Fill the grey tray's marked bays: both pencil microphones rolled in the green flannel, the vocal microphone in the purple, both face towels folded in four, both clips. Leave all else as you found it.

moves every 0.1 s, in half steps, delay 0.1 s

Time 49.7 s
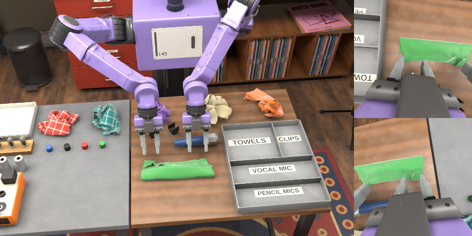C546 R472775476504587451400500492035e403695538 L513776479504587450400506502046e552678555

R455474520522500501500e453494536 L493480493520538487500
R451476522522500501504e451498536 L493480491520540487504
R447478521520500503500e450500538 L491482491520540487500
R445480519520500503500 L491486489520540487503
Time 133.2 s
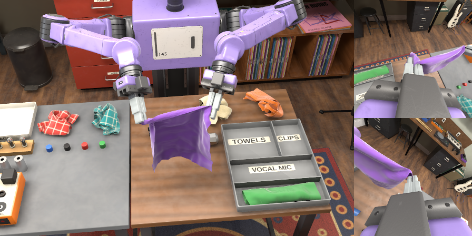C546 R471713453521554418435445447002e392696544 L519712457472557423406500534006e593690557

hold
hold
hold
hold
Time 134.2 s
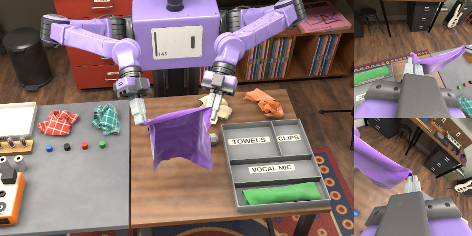C546 R471713452521554418435445447002e392696544 L519712455472557423406500534006e592690556

R497530431 L501530432496496501500
R498534425498502500500 L500534425
R496538425e515518478 L502538424496496501500
R498542427498500500500 L502540428494496501500
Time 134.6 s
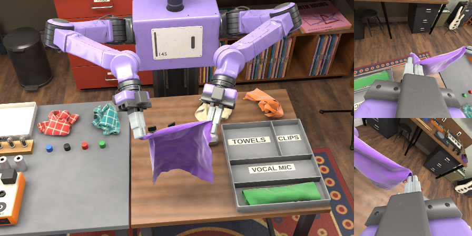C546 R470717441521554418435445448002e396698540 L519717445473556422405500532006e588694551

R496544437 L500544437494496501500
R499548451 L501548450496496501500e490516486
R498556467502500500500 L501556466e497512492
R499566478504500501500 L501566478504498501500e503514494
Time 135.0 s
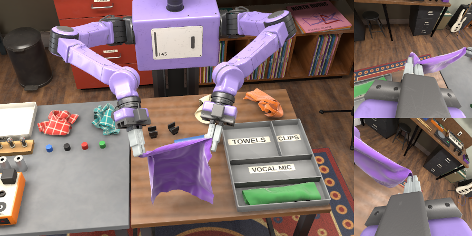C546 R470725431521553418435445448002e401702535 L519724435474554420405500530006e583698545

R498574486508500501500 L502574486506500497500e505510497
R497580490510500501500 L499578490508500497500e505510497
R498580500512500504500 L500578498509502495500e510508499
R499574510512500504500 L499574510511504495500
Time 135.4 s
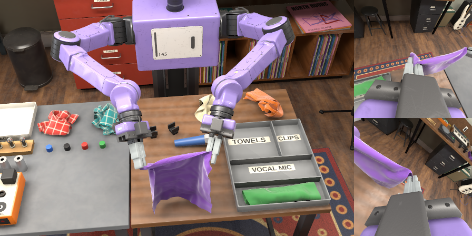C546 R470737430521557420435447445002e401706532 L519736433475557421405500530006e582702542

R497570522512500504500 L499570522511506493500
R495568534514500502500 L497566534511506493500
R496566542514500502500 L496564542513506492500
R495566550516500502500e465504518 L495564550513506492500e528490520
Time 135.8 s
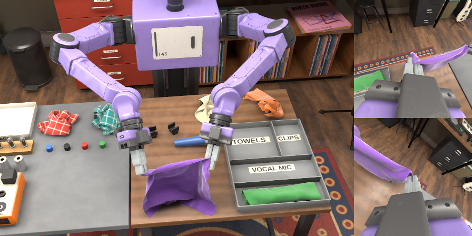C546 R469748434520562425436450441002e400708532 L519748438475562426406502533006e583704542

R495564554516500502500e465506519 L495562554515508492500e528490518
R496564558518500502500 L496564558515508490500e530492520
R496562558518500502500 L496562558515508490500
R496562558518498504500 L496562558515508490500
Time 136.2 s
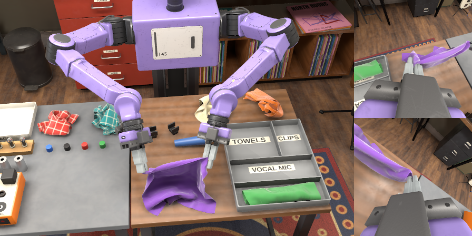C546 R469759444519569430437455437002e396710534 L518758448476569432407504537006e586704543

R494562556520498505500 L496560556516510488500
R495562554520500505500 L495562554518512488500
R495560554522500505500 L494562556518512486500
R494560556524500505500 L494560556520514487500e511496508
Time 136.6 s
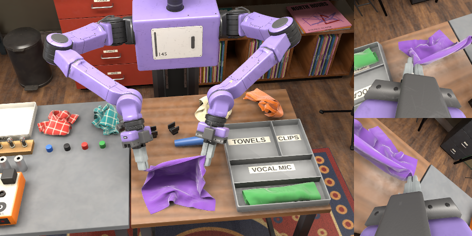C546 R468767453518576437438459433002e393711535 L517767457477575439410507542006e588704544

R496558558524500505500e480504511 L494558558520514485500e509496507
R496556560524500505500 L496556558520516485500e507498505
R496552560524500505500 L494552560520516485500e505494507
R496548560525498505500 L494546560520514485500
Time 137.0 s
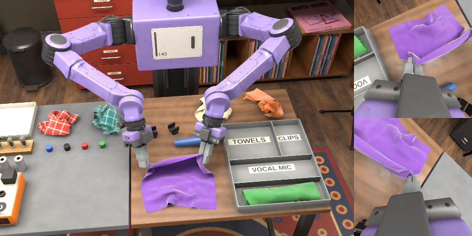C546 R467778464516584449439467428002e392712536 L516777468479584451415509551006e588705544

R494544562525498507500 L496542562522514485500
R494540562525498507500 L496540562522514485500
R494534556521500507500 L494534556520514489500
R496526544518500504500 L494526544515512490500
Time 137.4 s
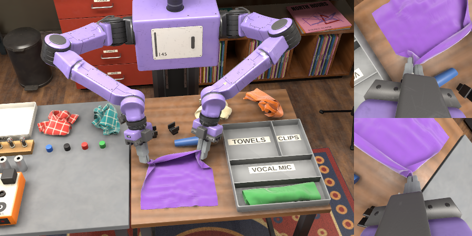C546 R466785475513591461441476423002e391712537 L516784479484591463420510559006e587705544

R498518526512500504500 L497516526
L499510510506502497500
R502506502504500501500
L500504498502500500500
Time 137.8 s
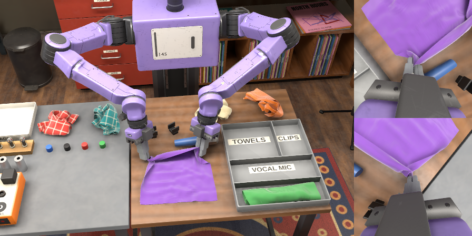C546 R465787480511594467441479422002e391712537 L515786484486594469423509563006e587705544

hold
R501502496
hold
hold
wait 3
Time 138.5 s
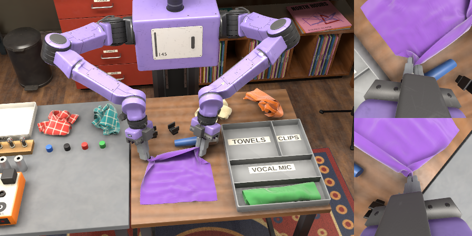C546 R466787480511594468441480422002e391712537 L515786484485594469423509563006e587705544

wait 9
R500504500504500501500 L500504498504502499500e505496505
R497506504510500503500 L500504502509504495500e502496502
R497506510517500506500 L499506506515506492500
R494506513523500507500 L499508510520508489500
R494506517525500507500 L498510512524510487500
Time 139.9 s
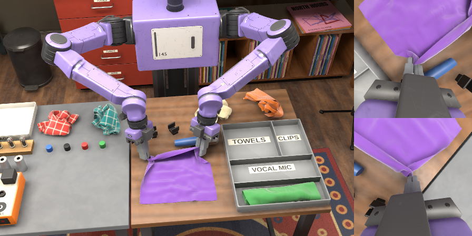C546 R465787481510595472441482421002e392711536 L515786485487595473424508565006e586706543

R494506517527500508500 L496510512524510487500
R494506513523500507500 L497508510522508489500
R497506510517498506500e502496500 L497506506515506490500
R497506506 L499504504
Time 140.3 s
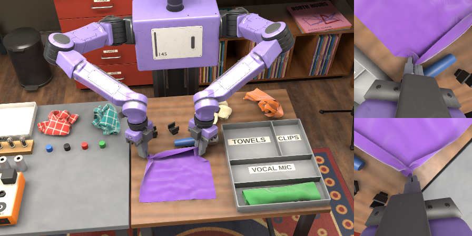C546 R464788484506599484442490419002e395710534 L515788487492599485428505569006e581707540

hold
R500502498502500500500
R500502498
hold
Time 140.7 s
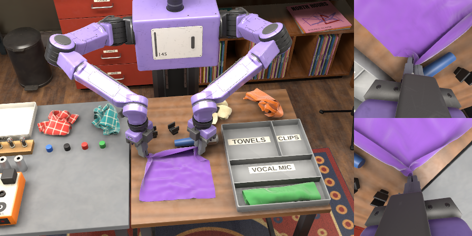C546 R464788485504599490443494418002e396711534 L515788488495599490429504571006e579707539

hold
R500504498500500500516 L499504496502500500512
hold
hold
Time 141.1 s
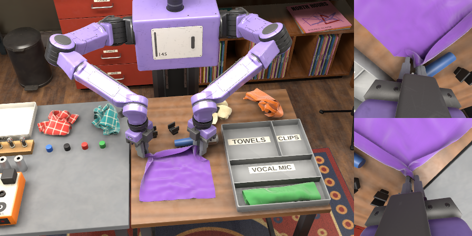C546 R464788485504599490442494418018e396711534 L515788488495599490429503571018e579707539

hold
hold
L500502498
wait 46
R498488498506500503500 L500488498502502498500
R496474499510498503503 L500472498506504497500
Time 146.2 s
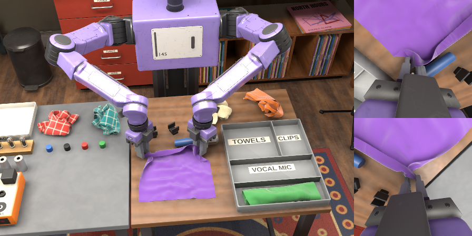C546 R464788485504599490442494418018e396711534 L515788488495599491429503571018e579707539

R494456501515496506503 L500454500511506493500
R494446503517494506500 L501448504515508492506e491472509
R490446503513490506500 L501452506513514494500e497476510
R488450500508488503500 L501462506509520495507e505480511
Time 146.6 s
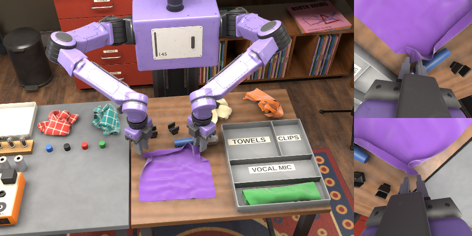C546 R463781486501600497444498417021e397708534 L515781488498600496432502573024e577704540

R486456500504486503500 L499470508504528499500e513482512
R484458500502486502503 L498474512502532498509e516484514
R480462499500486500500 L498478516500536500500
R480464499500486500500 L498482518500538500508
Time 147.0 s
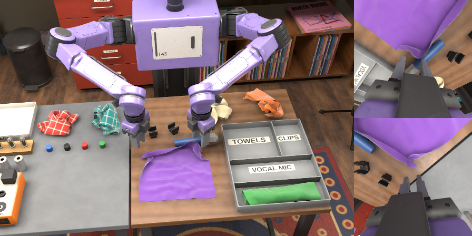C546 R460773486500600500451500413024e397705536 L515775490500600500443500582040e578703540

R478468499500486500500 L497484520500538500500
R480472499500488500500 L497490520500538500505
R482476498500488500500 L498494518500536500500
R484482496500488500500 L498498516500536500505
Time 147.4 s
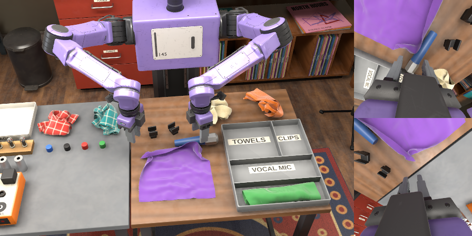C546 R457767487500600500457500410024e394703538 L514772493500600500460500592053e580702542

R487486492500488500500 L496502518500534500500e519500507
R487488488500490500500e484498512 L496504518502532500500
R489490488500492500500e486500510 L496504516502528500500
R491494491502492502500e486500510 L497504510500522500500
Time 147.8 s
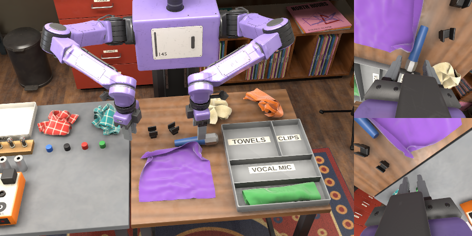C546 R454763486500600500464500407024e392703540 L514771497500600499482500598058e582704542

hold
L498502500500506500503
R501504496500500500500
L500502498
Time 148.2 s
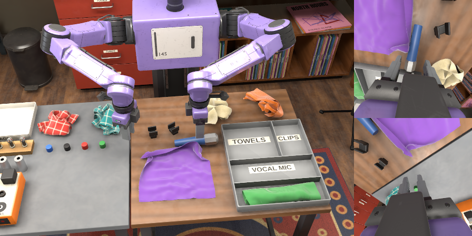C546 R453762485499600500467500406024e392704539 L513771499500600499491501600060e583704542

hold
hold
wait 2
L510506497
L521510497
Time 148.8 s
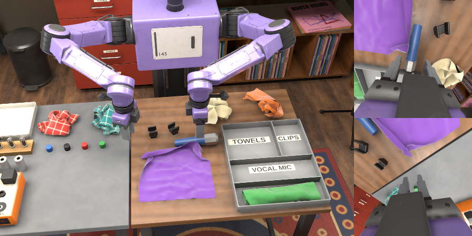C546 R453762485499600500467500406024e392704539 L514771499500600500492500600061e583704542

L537518497
L545522498502500498500
L543528498
L533530496
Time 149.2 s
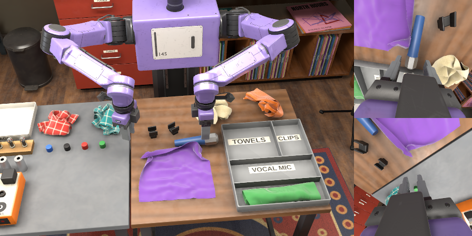C546 R453762485499600500467500406024e392704539 L518773499500600500492500600061e587705543

L521538497
L508542497
L502548498e510518499
L500550498
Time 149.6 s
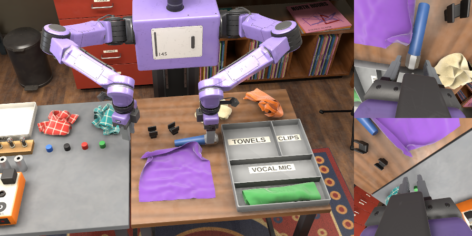C546 R453762485499600500467500406024e392704539 L523779499500600500492500600061e590707544

L500546498
L500536498
L498522498
hold
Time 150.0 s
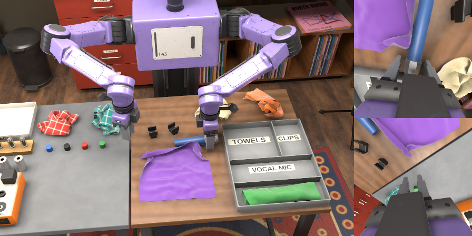C546 R453762485499600500467500406024e392704539 L523786499500600501492499600061e590712543

hold
L501504496
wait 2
L500502498500500500494
hold
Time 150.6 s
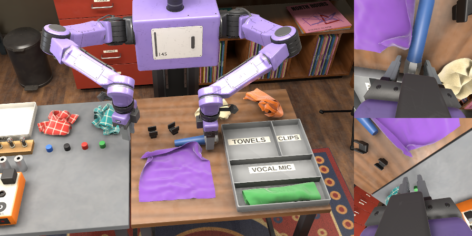C546 R453762485499600500467500406024e392704539 L523787499500600500492500600061e590712542

L498502498500500500494
hold
L499504496500500500494
L501504496
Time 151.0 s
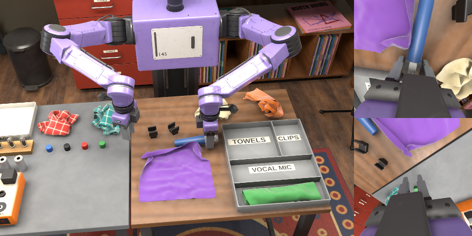C546 R453762485499600500467500406024e392704539 L523787499500600500492500600049e590712542

L501504496500500500494
hold
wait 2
L501490496
L501474496
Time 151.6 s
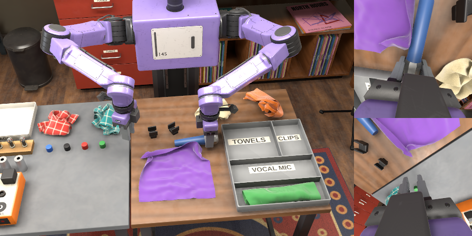C546 R453762485499600500467500406024e392704539 L523787499500600500492500600043e590712542

L500454498500498502500
L498442498
L497446495e510472517
L493460489e501478510
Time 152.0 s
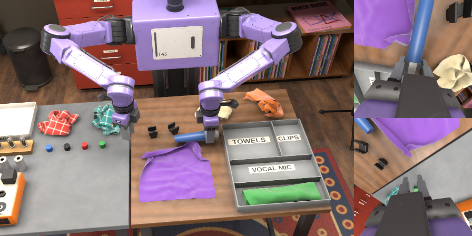C546 R453762485499600500467500406024e392704539 L523779499500600500491500600043e590709544

L483476476e488486498
L471484462
L459488448
L454492439
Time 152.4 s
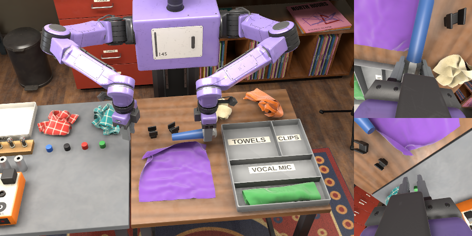C546 R453762485499600500467500406024e392704539 L520774495500600500491500600043e587707543

L454496437
L458502438
L460508436
L462512434e448518481
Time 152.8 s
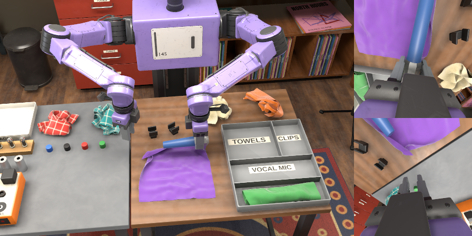C546 R453762485499600500467500406024e392704539 L513774487500600501491499600043e576708538

L466516439
L473524448
L482534465
L493542479
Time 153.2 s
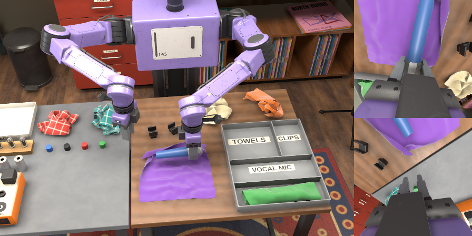C546 R453762485499600500467500406024e392704539 L507777476500600501491499600043e566713534

L499546490
L501544494
L499532496
hold
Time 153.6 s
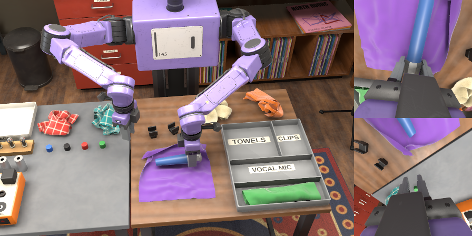C546 R453762485499600500467500406024e392704539 L507784475500600500491500600043e564717533

hold
hold
L501504496
L501508496
L501508496
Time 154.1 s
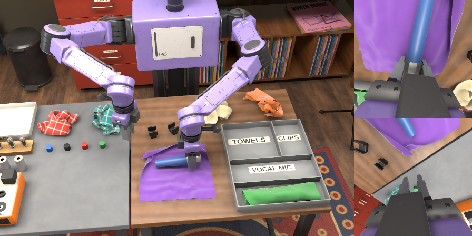C546 R453762485499600500467500406024e392704539 L506785475500600500491500600043e563718532

L501510496500500500515
hold
hold
hold
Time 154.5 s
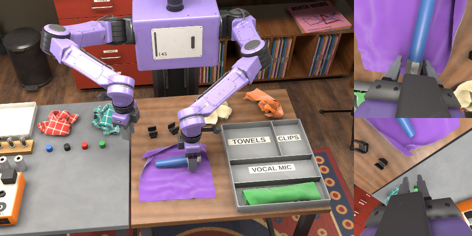C546 R453762485499600500467500406024e392704539 L507786475500600500491500600058e563718532

L499504496
hold
hold
hold
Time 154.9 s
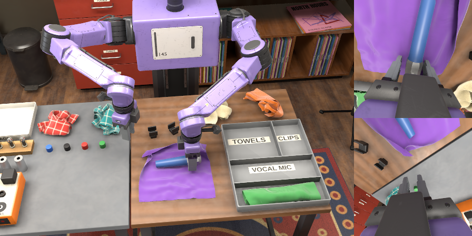C546 R453762485499600500467500406024e392704539 L507786475500600500491500600058e563718532

R503506492500494500500 L499492496
R506510489500486500500 L499480496e515478508
R510518483500476500500 L498462498e517470510
R513522482500470500500 L500452498e517468510
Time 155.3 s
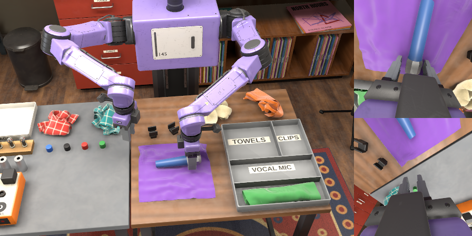C546 R453763485499600500471500404024e392704539 L506784475500600500491500600058e563718532

R515526482500468498500 L500452498
R514526484500468498500 L500460498500500500496
R516528488500472500500 L503474505500494500500
R515528492500476500500 L508484513500486500494
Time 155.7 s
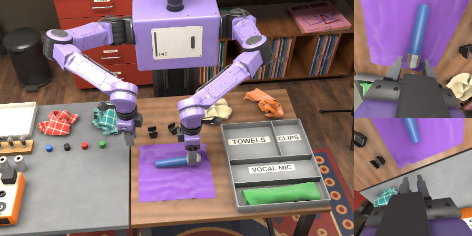C546 R456767482500600500489500401024e394707536 L507776475500600500491500600054e564714533

R515530496500478500500 L517492524502474500500
R515528496500480500500 L522496531502466500494
R514528498500482500500 L525496538500460500500
R512528498500486500500 L525498542500458500494
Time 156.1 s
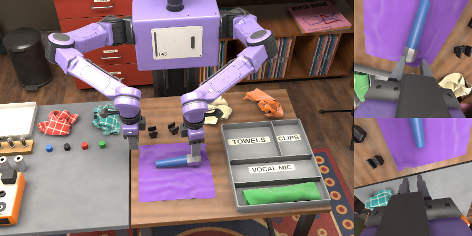C546 R458771482500600500502500400024e396709534 L509774480500600500476500597042e568710535

R511524495500490500500 L523500539500458500500e549462529
R508520497500494500500 L521504537502462500494
R507516495 L518508533502464500500
R506514497 L516514532502466500497
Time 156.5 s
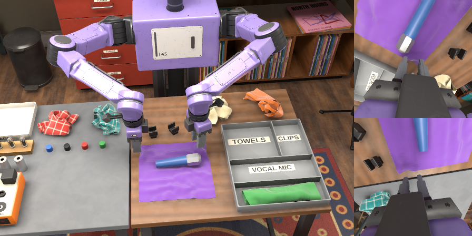C546 R460775482500600500508500400024e397711533 L513774487500600499454501589030e575705539

R505512497 L516520530502466500500
R505510497 L514526530502466500500
R505510497 L514528528500468500500
R505510497 L511528524500472500497
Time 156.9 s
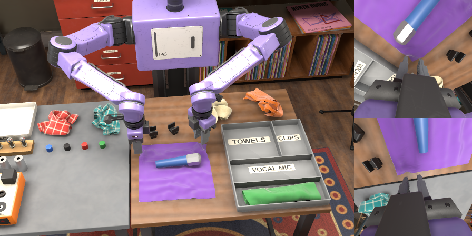C546 R460776482500600500508500400024e397712533 L516776492500600500439500579027e579702541

L508522517500478500500e520488515
R503506496 L507516511502484500500
L503512506
hold
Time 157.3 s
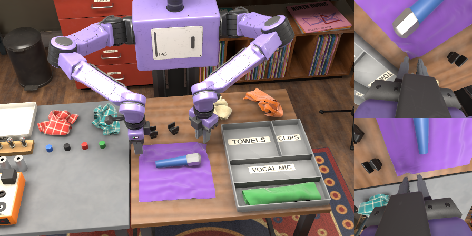C546 R461777482500600500508500400024e398712532 L517780496500600500428500569024e581701543

hold
hold
R500504498500502500500 L501504496
R500504500500506500500 L501506496500502500500
R499506504500514500500 L501508496500504500500
